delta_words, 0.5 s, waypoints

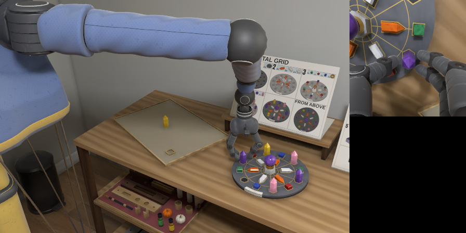R 220 921 1312, 0 100 -1, -100 0 10, 32, tips 0 -28 177, 15 27 178, -15 27 178. Base. Camera 981, -3 48 87, 100 7 0

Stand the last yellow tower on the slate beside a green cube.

R up 23 open 1i500500500m500500500 B500500500
